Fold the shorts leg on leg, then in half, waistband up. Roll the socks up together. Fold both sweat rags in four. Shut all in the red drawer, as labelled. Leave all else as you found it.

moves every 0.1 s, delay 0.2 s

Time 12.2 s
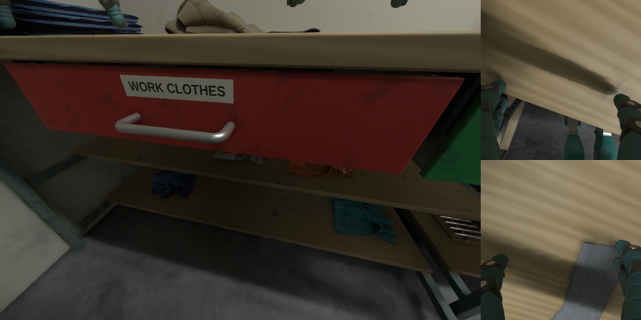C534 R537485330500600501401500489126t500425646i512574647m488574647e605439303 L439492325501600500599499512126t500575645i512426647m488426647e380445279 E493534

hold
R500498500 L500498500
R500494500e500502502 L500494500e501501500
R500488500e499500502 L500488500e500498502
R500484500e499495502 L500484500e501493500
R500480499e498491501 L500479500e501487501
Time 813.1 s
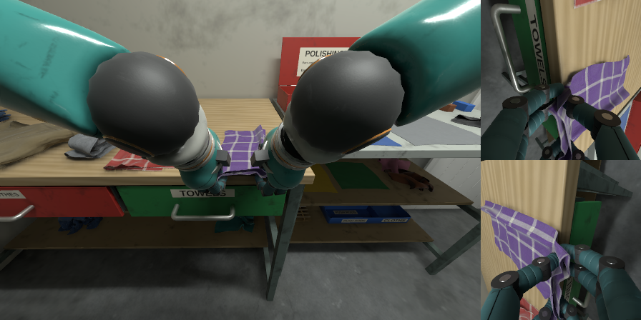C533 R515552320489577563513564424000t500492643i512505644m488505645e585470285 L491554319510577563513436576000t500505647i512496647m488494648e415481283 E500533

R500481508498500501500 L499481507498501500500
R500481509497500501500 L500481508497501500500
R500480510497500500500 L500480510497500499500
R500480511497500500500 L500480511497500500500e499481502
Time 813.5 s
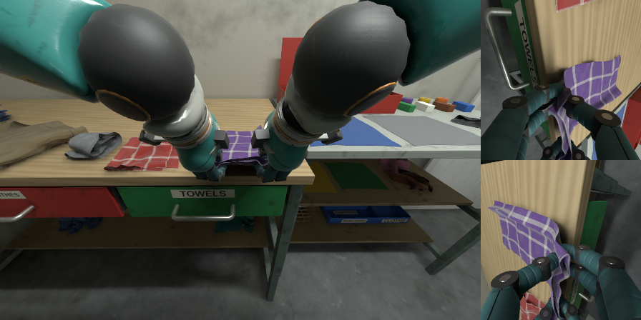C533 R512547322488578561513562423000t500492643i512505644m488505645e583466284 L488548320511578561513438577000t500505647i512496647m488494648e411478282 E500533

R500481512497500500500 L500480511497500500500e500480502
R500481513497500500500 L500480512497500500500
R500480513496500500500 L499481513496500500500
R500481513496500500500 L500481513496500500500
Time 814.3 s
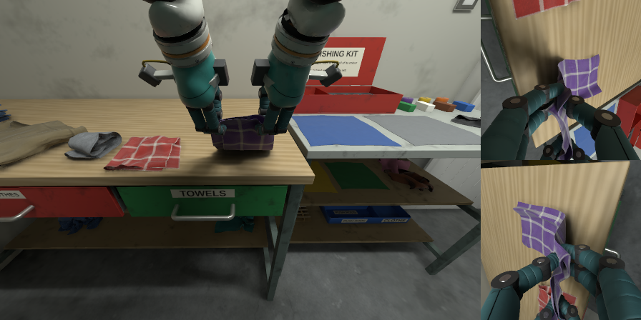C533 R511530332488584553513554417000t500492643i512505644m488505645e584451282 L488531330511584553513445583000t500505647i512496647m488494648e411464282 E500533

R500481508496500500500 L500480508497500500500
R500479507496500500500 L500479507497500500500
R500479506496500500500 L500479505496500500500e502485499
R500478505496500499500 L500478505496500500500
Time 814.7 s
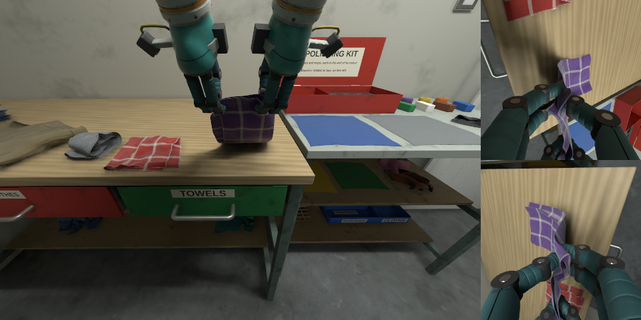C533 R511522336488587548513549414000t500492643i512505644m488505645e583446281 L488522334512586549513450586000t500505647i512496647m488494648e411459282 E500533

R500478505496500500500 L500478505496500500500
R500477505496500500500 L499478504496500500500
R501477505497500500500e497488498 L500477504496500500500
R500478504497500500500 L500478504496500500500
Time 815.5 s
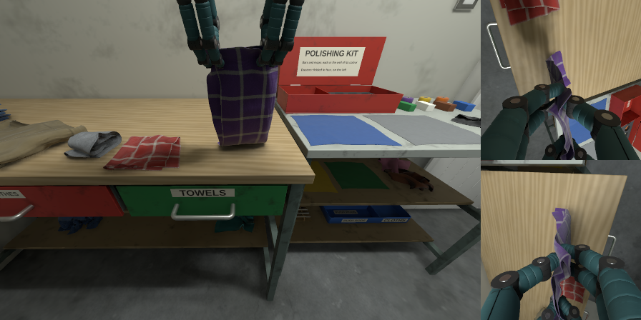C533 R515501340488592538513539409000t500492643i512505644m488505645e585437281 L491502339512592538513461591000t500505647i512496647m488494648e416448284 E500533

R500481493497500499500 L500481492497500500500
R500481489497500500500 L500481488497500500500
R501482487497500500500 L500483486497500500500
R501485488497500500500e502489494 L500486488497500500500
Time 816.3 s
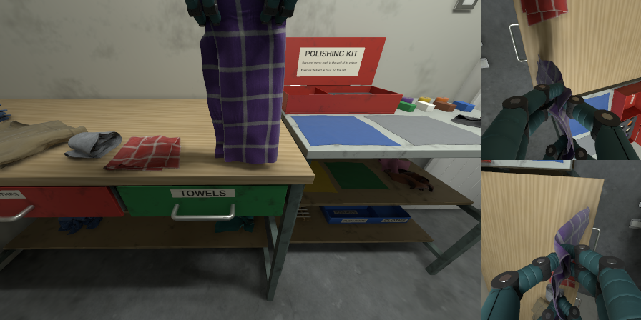C533 R515487333488595530514531406000t500492643i512505644m488505645e585430277 L491488332512594531513468594000t500505647i512496647m488495648e417440282 E500533

hold
hold
hold
hold
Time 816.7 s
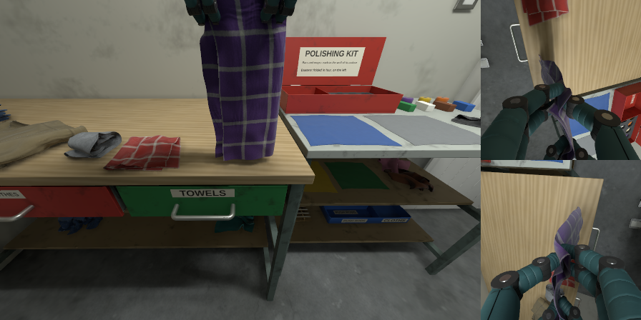C533 R515487333488595530514531406000t500492643i512505644m488505645e585429277 L491488332512594530513468594000t500505647i512496647m488495648e416440281 E500533

hold
hold
hold
hold
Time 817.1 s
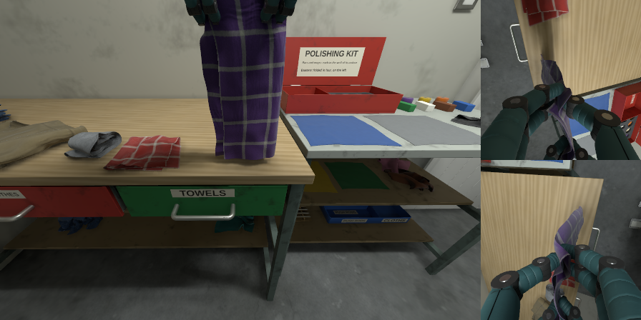C533 R515487333488595530514531406000t500492643i512505644m488505645e585429277 L491488332512594530513468594000t500505647i512496647m488495648e416440281 E500533

hold
hold
hold
hold
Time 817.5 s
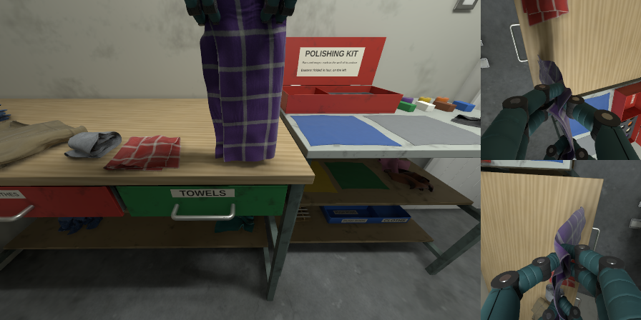C533 R515487333488595530514531406000t500492643i512505644m488505645e585429277 L491488332512594530513468594000t500505647i512496647m488495648e416440281 E500533

hold
hold
hold
hold
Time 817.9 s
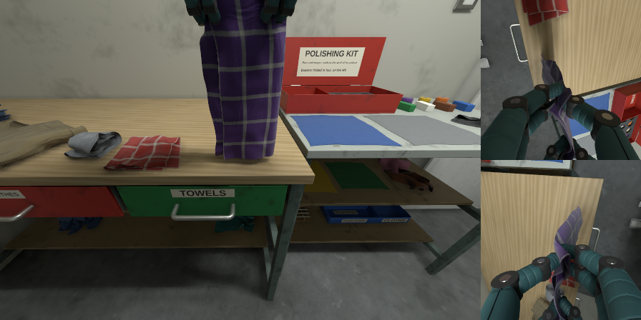C533 R515487333488595530514531406000t500492643i512505644m488505645e585429277 L491488332512594530513468594000t500505647i512496647m488495648e416440281 E500533

hold
hold
hold
hold
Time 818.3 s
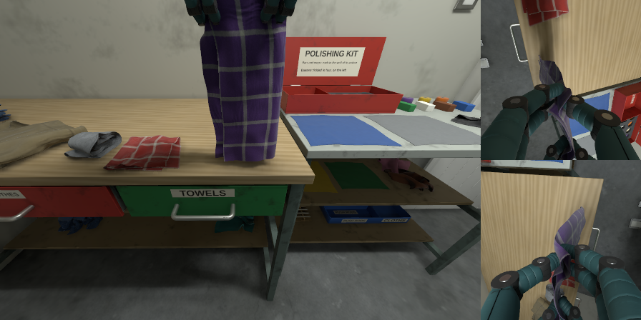C533 R515487333488595530514531406000t500492643i512505644m488505645e585429277 L491488332512594530513468594000t500505647i512496647m488495648e416440281 E500533

hold
hold
hold
hold
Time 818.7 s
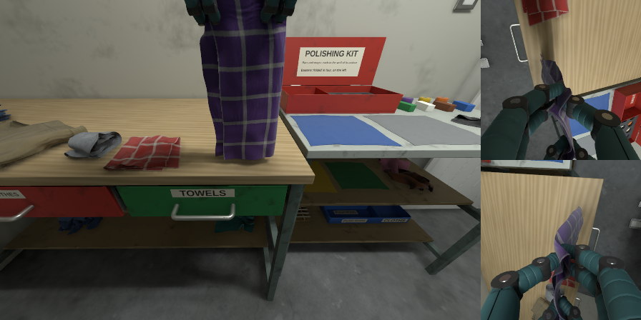C533 R515487333488595530514531406000t500492643i512505644m488505645e585429277 L491488332512594530513468594000t500505647i512496647m488495648e416440281 E500533

hold
hold
hold
hold
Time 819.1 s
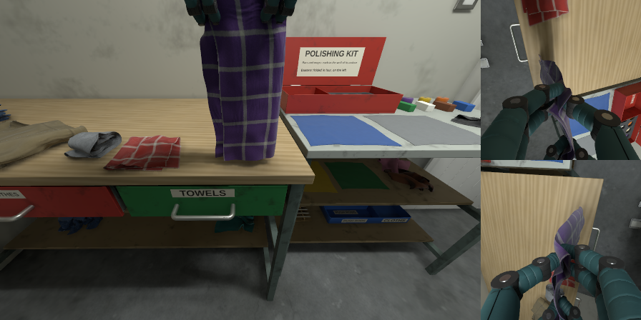C533 R515487333488595530514531406000t500492643i512505644m488505645e585429277 L491488332512594530513468594000t500505647i512496647m488495648e416440281 E500533

hold
hold
R500504500 L500503501
R500508501 L501507501499500501500
R500511502 L501512503499499501500
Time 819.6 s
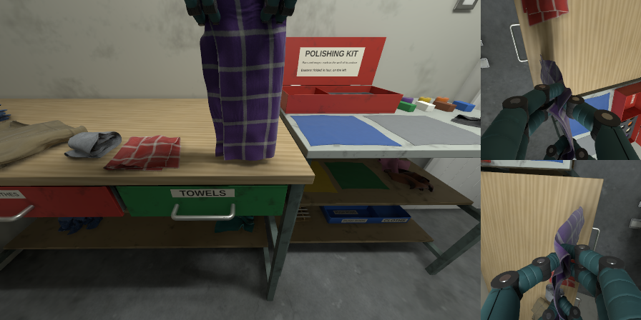C533 R515487333488595530514531406000t500492643i512505644m488505645e585430277 L491488332512594531513468594000t500505647i512496647m488495648e417440282 E500533

R499513503 L501513505
R499513505 L500512506
R499511507 L500510507
R500508510499500500500 L500509510499500500500
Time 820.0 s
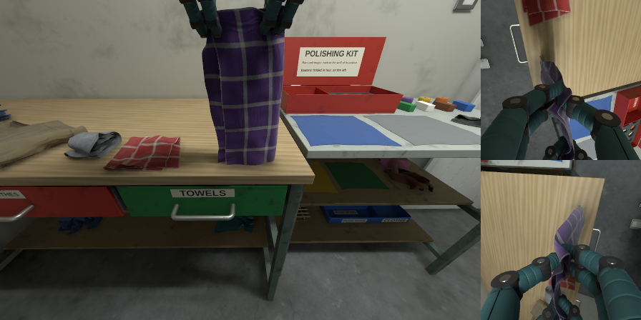C533 R515491334489595530514531406000t500492643i512505644m488505645e585432278 L491492333511595530513469594000t500505647i512496647m488495648e418442282 E500533

R500508513 L500508513
R500507515 L500507514
R500507515 L500507515
R500507515 L500507514499500500500
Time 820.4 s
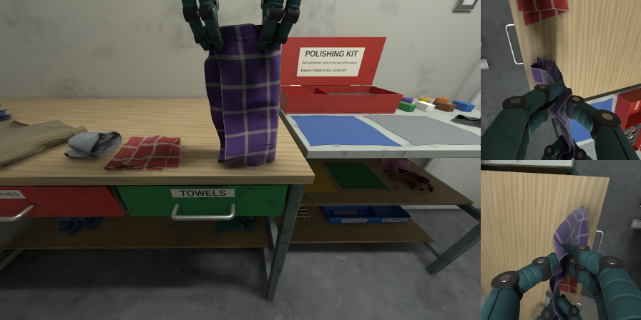C533 R515496338489595529514530406000t500492643i512505644m488505645e583435280 L491497337511595529513470595000t500505647i512496647m488495648e419445284 E500533

R500508514499500500500 L500508514
R500508513 L500509513
R500509512 L499509512
R499510511e492505503 L500509511
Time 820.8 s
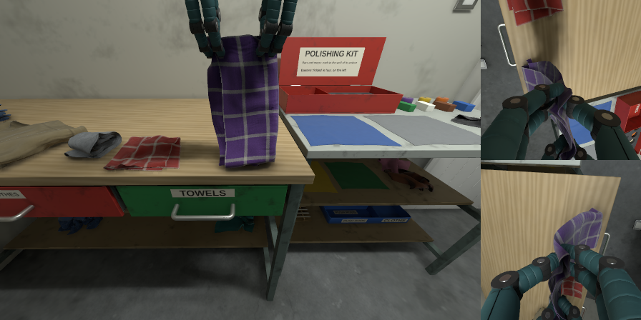C533 R515499345489595528514529405000t500492643i512505644m488505645e580439283 L491500343511595528513471595000t500505647i512496647m488495648e423447285 E500533

R500510511e491504503 L500510511
R500510511 L500510511500500500500
R500512511 L499512511
R500512511 L499512511
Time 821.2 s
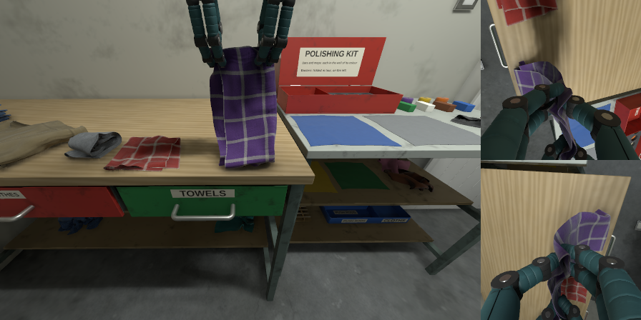C533 R511504348488595528514529405000t500492643i512505644m488505645e573442283 L488505347511595528512471595000t500505647i512496647m488495648e422451284 E500533

R500511511499500500500 L500511511500500500500
R500510510 L500510510499500500500
R500511510 L500511510
R500511511 L500511510
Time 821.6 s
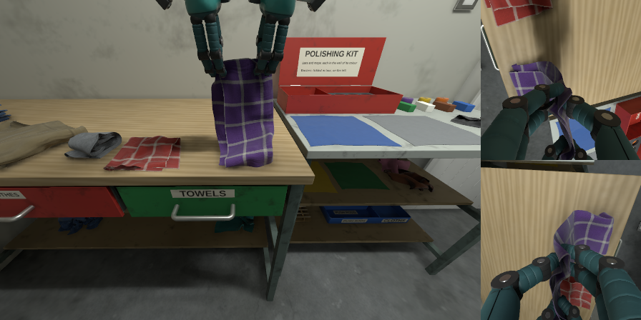C533 R511509354488596527514528405000t500492643i512505644m488505645e569448285 L488511352511596527512472595000t500505647i512496647m488495648e427455286 E500533

R500511511 L499511511
R500511510 L500511511501500500500
R500511510501501500500 L500511510
R500511510 L500511510
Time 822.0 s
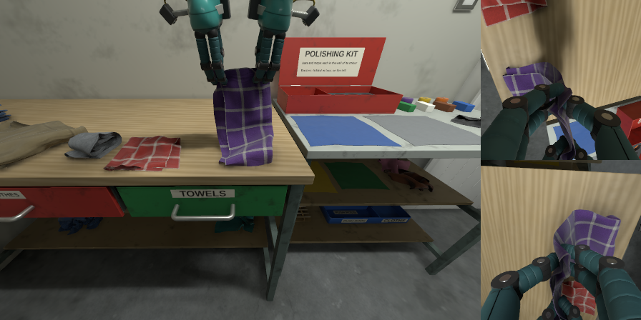C533 R511514358488596526514528405000t500492643i512505644m488505645e566451286 L488515356511596526512472595000t500505647i512496647m488495648e429458287 E500533

R500512510501500500500 L500511510
R500512510 L500512510
R500511510 L500511510501500500500
R500511510501500500500 L500511509
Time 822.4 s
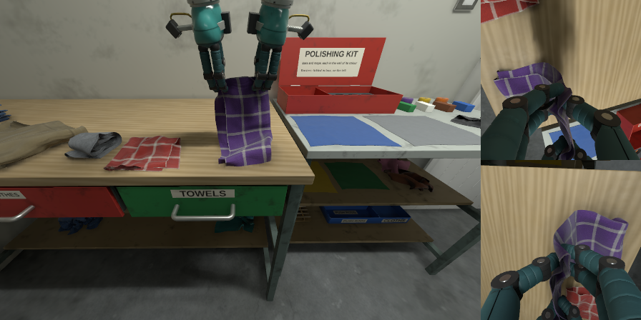C533 R511519362488596527513529405000t500492643i512505644m488505645e563456287 L488520361511596527512472595000t500505647i512496647m488495648e434461287 E500533

R500511509 L500511509
R500509507 L500510508
R500507505 L500507505
R500504503 L500503502
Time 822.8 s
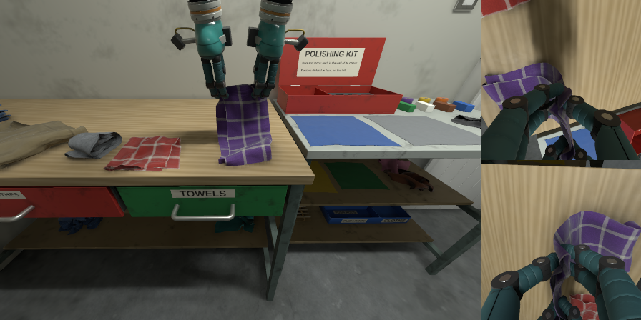C533 R511524366488595528514529405000t500492643i512505644m488505645e558460288 L488525365511595528512471595000t500505647i512496647m488495648e438465288 E500533

hold
hold
L500500500
R500499500
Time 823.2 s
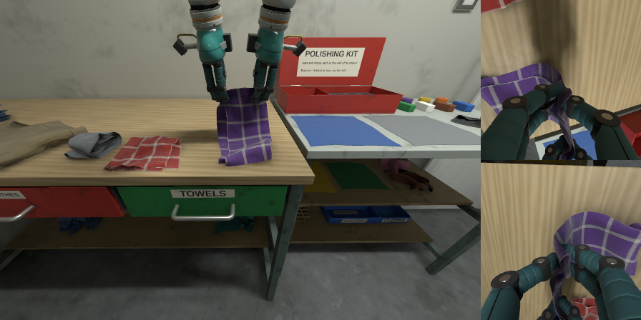C533 R511526368488595528514530405000t500492643i512505644m488505645e556462288 L488527366511595528512471595000t500505647i512496647m488495648e440466288 E500533

R500496497 L500496497
R500491493 L500491493
R500486489 L500486489
R500483485e516480498 L500483485
R500481483e517478497 L500481484
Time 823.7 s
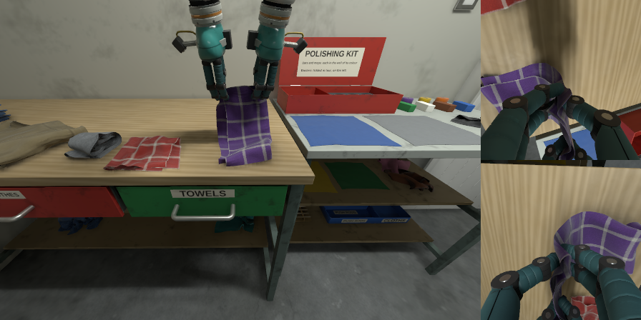C533 R511524366488595528514530405000t500492643i512505644m488505645e558460287 L488525365511595528512471595000t500505647i512496647m488495648e438464288 E500533

R500481483 L501481483501501500500
R500482483 L501482483
R500481484 L500482483
R500481483 L500482483
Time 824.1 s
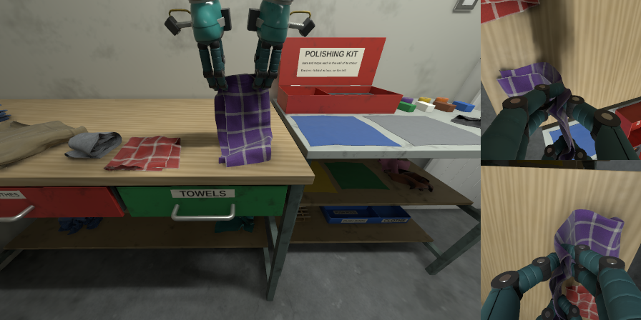C533 R511516359489595529514530406000t500492643i512505644m488505645e566452286 L488517358511595529513470595000t500505647i512496647m488495648e430459287 E500533

R500482483500500499500 L500482483
R500481483 L501481483500500500500
R500481483 L500480483
R501480482 L500480483e491484495
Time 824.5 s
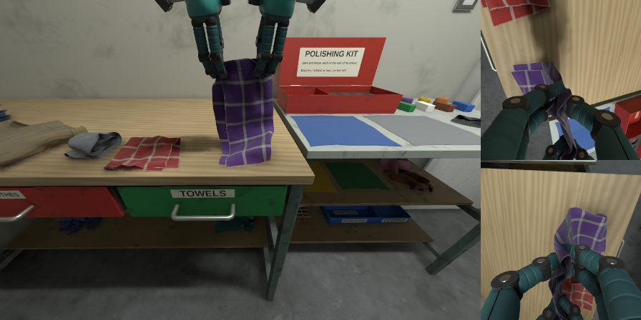C533 R511508352489595529514530406000t500492643i512505644m488505645e571446284 L488509351511595529513470594000t500505647i512496647m488495648e424454285 E500533

R500481482500500500500 L501482482500500500500
R500483482e510484492 L500483481
R500485481e510484491 L500485481500500500500
R500487480500500500500 L500487481501500500500
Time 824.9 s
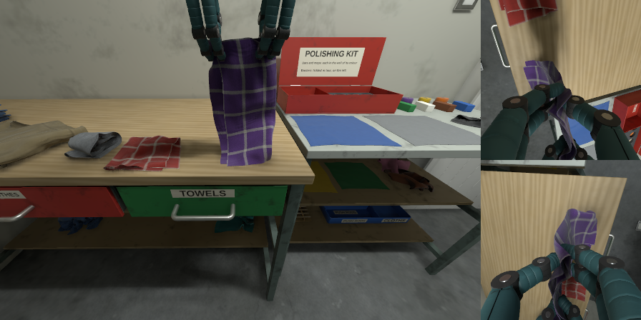C533 R511499344489595529514531406000t500492643i512505644m488505645e576439281 L488500343511595530513469594000t500505647i512496647m488495648e420447283 E500533

R500489479501499500500 L500489479
R501492478 L500492477
R500492477 L501492477500500500500
R500493476500500500500 L501494476501500500500
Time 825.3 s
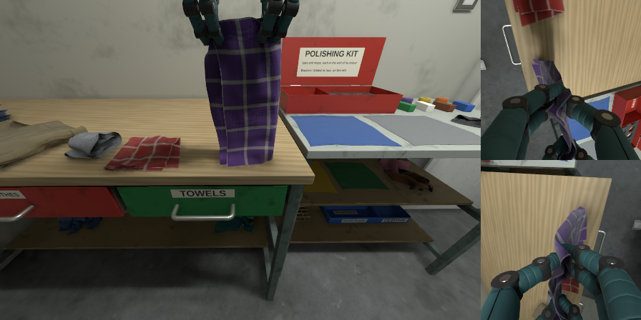C533 R511494336489595530514532406000t500492643i512505644m488505645e580433278 L488495334511595531513468594000t500505647i512496647m488495648e416443281 E500533

R500496474501500500500 L500496475
R500499473e509490492 L500500474
R500503474 L500503474501500500500
R500509476501500500500 L500509476
